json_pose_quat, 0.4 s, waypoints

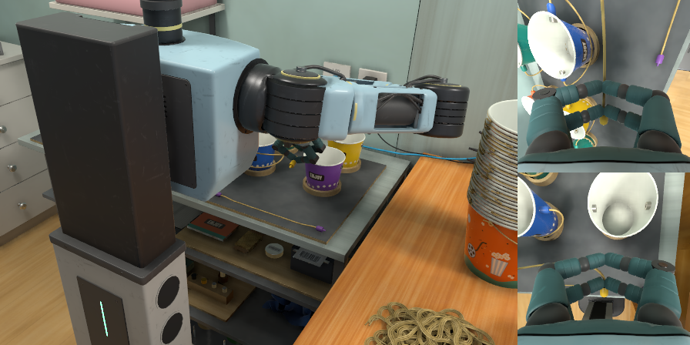R 408 -87 133, 38 8 -92, 0 -100 -9, 0, tips 19 -4 110, 19 7 111, -19 7 110, -19 -7 110. L 391 132 126, 38 -3 -93, -93 -4 -38, 0, tips 19 4 110, 19 -7 111, -19 -6 110, -19 7 109. Base. Camera -574 -552 707, 75 44 -50, 51 -86 1
{"right": {"position": [0.408, -0.087, 0.133], "rotation": [0.044, -0.980, 0.008, -0.192], "gripper": 0.000, "thumb": [0.019, -0.004, 0.110], "index": [0.019, 0.007, 0.111], "middle": [-0.019, 0.007, 0.110], "ring": [-0.019, -0.007, 0.110]}, "left": {"position": [0.391, 0.132, 0.126], "rotation": [0.122, -0.704, 0.683, -0.150], "gripper": 0.000, "thumb": [0.019, 0.004, 0.110], "index": [0.019, -0.007, 0.111], "middle": [-0.019, -0.006, 0.110], "ring": [-0.019, 0.007, 0.109]}, "base": [0.000, 0.000, 0.000]}

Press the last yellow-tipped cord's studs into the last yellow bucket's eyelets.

{"right": {"position": [0.442, -0.184, 0.143], "rotation": [0.132, -0.892, 0.363, -0.235], "thumb": [0.019, -0.001, 0.107], "index": [0.019, 0.000, 0.106], "middle": [-0.019, 0.003, 0.106], "ring": [-0.019, -0.002, 0.107]}, "left": {"position": [0.434, 0.041, 0.136], "rotation": [0.181, -0.698, 0.665, -0.193], "thumb": [0.019, -0.001, 0.107], "index": [0.019, 0.000, 0.107], "middle": [-0.019, -0.003, 0.107], "ring": [-0.019, 0.003, 0.107]}}
